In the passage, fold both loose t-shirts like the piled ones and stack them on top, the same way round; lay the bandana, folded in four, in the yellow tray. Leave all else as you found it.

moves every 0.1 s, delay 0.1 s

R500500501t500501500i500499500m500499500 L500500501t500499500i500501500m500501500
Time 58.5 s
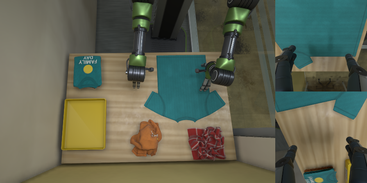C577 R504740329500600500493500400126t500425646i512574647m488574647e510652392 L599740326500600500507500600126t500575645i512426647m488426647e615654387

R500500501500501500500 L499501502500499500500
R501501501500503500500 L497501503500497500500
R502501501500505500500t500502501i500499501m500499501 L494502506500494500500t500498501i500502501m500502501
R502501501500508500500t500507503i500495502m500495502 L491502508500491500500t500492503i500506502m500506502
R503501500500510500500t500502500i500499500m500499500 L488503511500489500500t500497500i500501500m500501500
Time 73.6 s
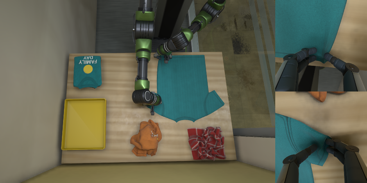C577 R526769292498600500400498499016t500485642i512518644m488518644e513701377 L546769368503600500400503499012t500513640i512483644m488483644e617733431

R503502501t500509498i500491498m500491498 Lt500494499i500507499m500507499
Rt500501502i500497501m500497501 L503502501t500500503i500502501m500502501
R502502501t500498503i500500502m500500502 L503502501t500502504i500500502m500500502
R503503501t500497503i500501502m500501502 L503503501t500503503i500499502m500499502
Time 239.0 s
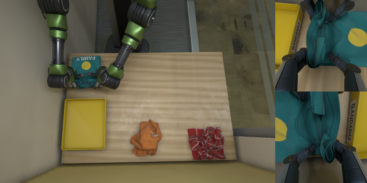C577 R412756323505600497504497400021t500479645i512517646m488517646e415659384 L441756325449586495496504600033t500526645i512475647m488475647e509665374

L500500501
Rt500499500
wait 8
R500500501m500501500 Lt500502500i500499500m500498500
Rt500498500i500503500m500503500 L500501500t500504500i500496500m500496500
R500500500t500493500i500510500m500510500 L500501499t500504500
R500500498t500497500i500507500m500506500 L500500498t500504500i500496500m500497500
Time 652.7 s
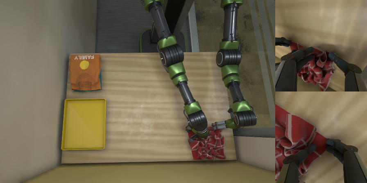C577 R588768247496600492426503567026t500478645i512521647m488521646e548709345 L625765255459590486591541498039t500528646i512473647m488473647e630724349

L499502500
L499502500
L499502501
hold
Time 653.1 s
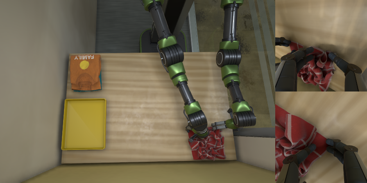C577 R588768247496600492426502567026t500478645i512521647m488521646e548709345 L625766255459590486591541498039t500528646i512473647m488473647e630723348

hold
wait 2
R499502502500500501500
R499503502501500501500
R499503502501500502500
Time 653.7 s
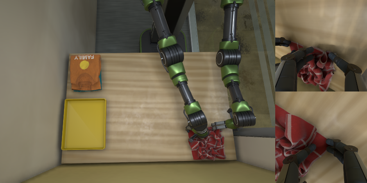C577 R588768247495600492426502567026t500478645i512521647m488521646e548707345 L625766255459590486591541498039t500528646i512473647m488473647e630724349

Rm500502501
R499502503500500502500e504473495
R499502503500500501500e502475495
Re502483497
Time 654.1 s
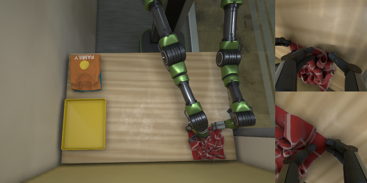C577 R588769248493600493426500567026t500478645i512521647m488520646e550698344 L625766255459590486591541498039t500528646i512473647m488473647e630724349

hold
Rm500503502
hold
Rm500504502
R499503502
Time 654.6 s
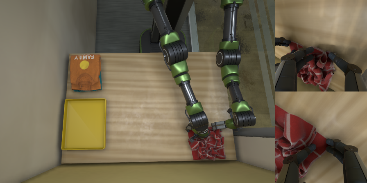C577 R588768248493600493426500567026t500478645i512521647m488520647e550697343 L625766255459590486591541498038t500528646i512473647m488473647e630724349

R499504502
hold
R498505503m500504501
Rm500505501
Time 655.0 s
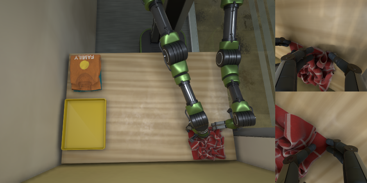C577 R588768248493600493426500567026t500478645i512521647m488521647e550697344 L625766255459590486591541498038t500528646i512473647m488473647e630724349

hold
R499505502
Rm500506502
Rm500506502
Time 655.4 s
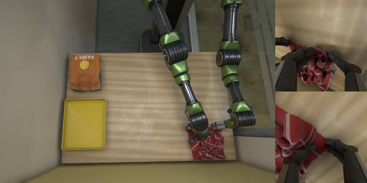C577 R588769248493600493426500567026t500478645i512521647m488520646e550696343 L625766255459590486591541498038t500528646i512473647m488473647e630724349

Rm500506502
Rm500507502
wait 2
Rm500507503
R498504503501500500500
R497504504
R495505506502500500500m500507502
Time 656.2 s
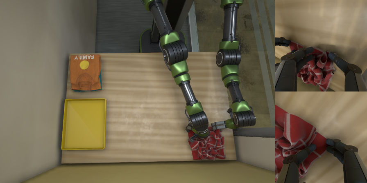C577 R588768248493600494426499567026t500478645i512521647m488521647e549698344 L625766255459590486591541498038t500528646i512473647m488473647e630724349

R495505507502500500500
R494504507502500500500m500508502
R494504507503500500500
R494504507503500500500
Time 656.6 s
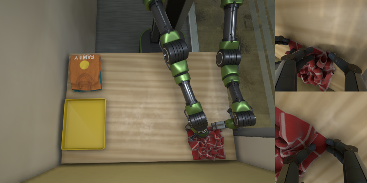C577 R587769249493600496426498567026t500478645i512521647m488521646e549693343 L625766255459590486591541498038t500528646i512473647m488473647e630724349

R495504506503500500500
R496504505
hold
Rt500499501m500504502
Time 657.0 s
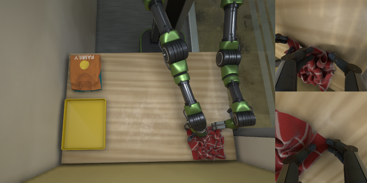C577 R585769250494600499426496567027t500478645i512521647m488524647e548692343 L625766255459590486591541498038t500528646i512473647m488473647e630724349

Rm500503501
hold
Rm500502501
hold
R498505502t500501501i500499500m500498500
Rt500501500m500497499
Rm500497499
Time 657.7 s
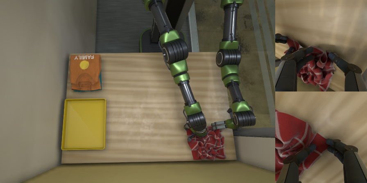C577 R585768250494600499426496567026t500479646i512521647m488523648e548692343 L625766255459590486591541498038t500528646i512473647m488473647e630724349

R497505503m500497499
hold
R497505503501500500500m500498500
Rm500499500
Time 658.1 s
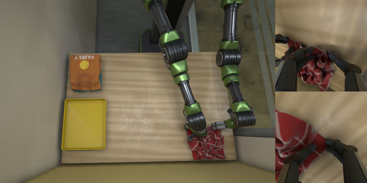C577 R585769250494600499426496567024t500479645i512520647m488520647e548692343 L625766255459590486591541498038t500528646i512473647m488473647e630724349

Rt500500501
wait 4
Rt500499501
hold
hold
hold
Rt500498501
Rt500503499i500498499m500498499
Rt500507497i500494498m500495498
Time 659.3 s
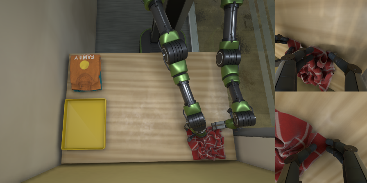C577 R585769250495600499426497567023t500480646i512520647m488520647e548693343 L625766255459590486591541498038t500528646i512473647m488473647e630724349

Rt500511496i500492497m500492497
Rt500511496i500492497m500492497
Rt500507498m500494499
Rt500503500i500497500
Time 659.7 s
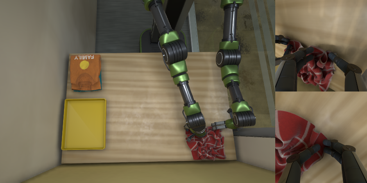C577 R585770251494600500426496567004t500491641i512512644m488512643e548693343 L625766255459590486591541498038t500528646i512473647m488473647e630724349

Rt500498501i500500501m500500501
Rt500498502
Rt500497502i500501501m500502502
Rt500501500i500499500m500499501
Rt500502500i500497500
Rt500506498i500494499m500495499
Rt500506498m500495499
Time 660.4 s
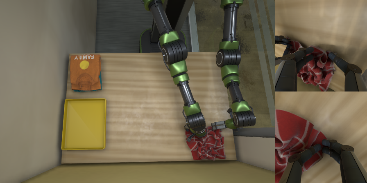C577 R585769251494600500426496567000t500493642i512509644m488508644e548693343 L625766255459590486591541498038t500528646i512473647m488473647e630724349

Rt500509496i500492497m500492498
Rt500506498i500494498m500494499
Rt500508497i500493498m500493498
hold
Rt500511494i500490496m500491496
Rt500512493i500489495m500489495
Rt500512493
hold
Ri500490495
Rt500512494
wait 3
L500501501
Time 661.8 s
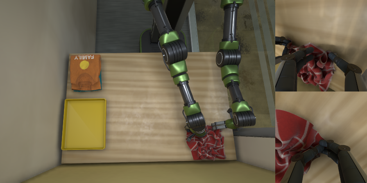C577 R585770251494600500426496567000t500499641i512503644m488503643e548693343 L625766255459590486591541498038t500528646i512473647m488473647e630724349

Ri500489495 L499502500
hold
Rm500489496 L499503501
Rt500512493 L499502501
Lt500501500
Rm500489495
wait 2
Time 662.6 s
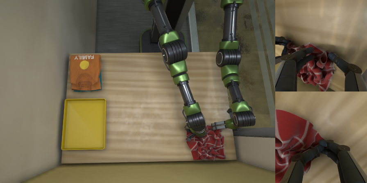C577 R585769251494600500426496567000t500499641i512503644m488503644e548693343 L625766255459590486591541498038t500528645i512473647m488473647e630724348

R500498501
R500495501
R500491500
R500489500 Lt500502500
R500489500
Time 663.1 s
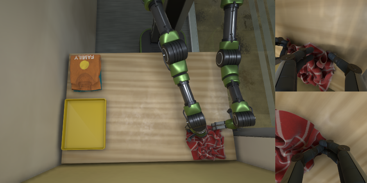C577 R585768250494600500426496567000t500499641i512503644m488503644e548692343 L625766255459590486591541499038t500528645i512473647m488473647e630724348

R500490501
hold
R499497502 Lt500502501
L499502501
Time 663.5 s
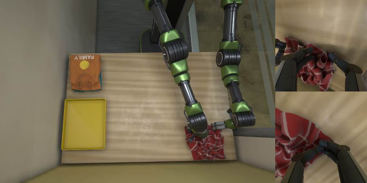C577 R585764250494600500426496567000t500499641i512503644m488503644e548690342 L625766255459590486591541498038t500528645i512473647m488473647e630724348

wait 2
Rt500509496i500492497m500492497
R500501501t500503499i500497499m500497499
R500501499t500497502i500502501m500502501
R501501498499500499500t500495502i500503501m500503501e499518502
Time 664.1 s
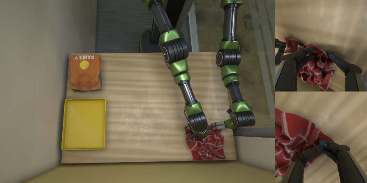C577 R585764250494600500426496567000t500498642i512504644m488504644e548690342 L625766255459590486591541499038t500528645i512473647m488473647e630723348

R500502497498500498500i500503501m500503501e499520500 L500501501
R500501496497500498500e497524502 L499502501t500503501
R500502497497500498500t500500501i500500501m500500501
R499501499496500498500t500509496i500493497m500493497
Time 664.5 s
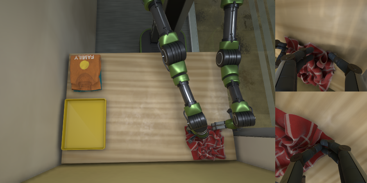C577 R585764248495600498426498567000t500494643i512507645m488507645e548698343 L625766255459590486591541498038t500528645i512473647m488473647e630723348

R497501503496500498500t500501502i500497501m500497501 L500501501
R496501506496500498500t500501500i500498499m500498499
R495499509496500498500t500498501i500499500m500499500 L500502501
R495498510t500501499i500498499m500498499 L499502501500500500500
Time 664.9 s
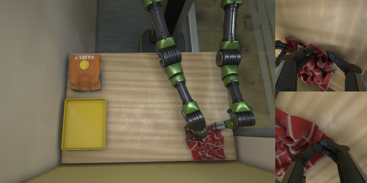C577 R585765248498600493426503567000t500495644i512505646m488505646e546714346 L625766255459590486591541499038t500528646i512473647m488473647e630723348

R495499511497500499500t500501500
R496499509498500499500
R497500507 L500502501
R498500505
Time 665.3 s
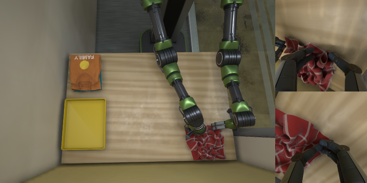C577 R583764251500599489426507567000t500495644i512505646m488505646e544726350 L625766255460590486591541499038t500528646i512473647m488473647e630723348

hold
hold
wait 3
R500500500500500499500t500499500i500501500m500501500
Rt500496501i500503501m500503501
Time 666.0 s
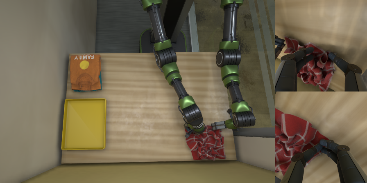C577 R583764252500599489426507567000t500495644i512505646m488505646e544727351 L625766255460590486591541499038t500528646i512473647m488473647e630723348

R499500500500499499500t500491501i500508501m500508501
R499501501501499499500t500494501i500505501m500505501
R500501501501500498500t500492500i500508500m500508500
R500501501501500498500t500497500i500504500m500504500
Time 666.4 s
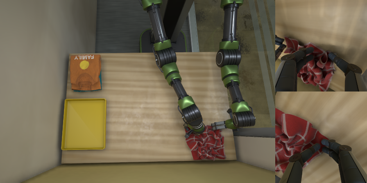C577 R583764252501599490426508566005t500488645i512510647m488510647e543727351 L625766255460590486591541499038t500528646i512473647m488473647e630723348

R500500500501500498500t500494500i500507500m500507500
R500501500i500504500m500504500
R501501499501500498500t500493500i500507500m500507500
R503503498501500497500t500497500i500503500m500503500
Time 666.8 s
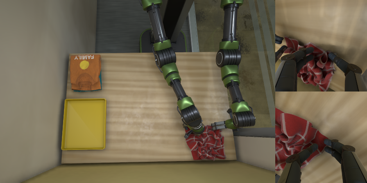C577 R583764252503600491426509567018t500482646i512517647m488517647e543726350 L625766255460590486591541499038t500528646i512473647m488473647e630723348

R504504496501500497500t500494500i500506500m500506500
R504505496501500498500
R502505497 Lt500503501
R501505499500500499500
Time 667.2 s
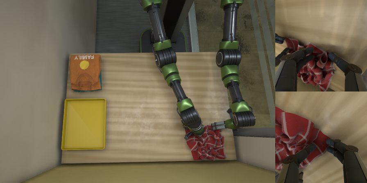C577 R585766251506600493426510567030t500476646i512523647m488523647e543723349 L625766255460590486591541499038t500528646i512473647m488473647e630723348

R500506500
R500505501 Lt500504500
R500503501
R500502501
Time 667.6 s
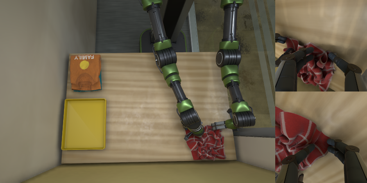C577 R585767250507599493426510567031t500475646i512524647m488524647e543723349 L625766255460590486591541499038t500528645i512473647m488473647e630723348

hold
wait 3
R500501501
R500502501 Lt500503501
R500503501
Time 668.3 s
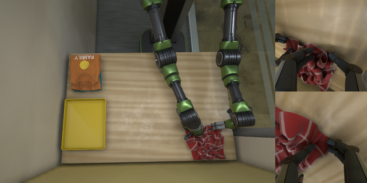C577 R585768250507599493426510567031t500475646i512524647m488524647e543723349 L625766255459590486591541499039t500528645i512473647m488473647e630723348

R500503501
R500503501
hold
R499503501
hold
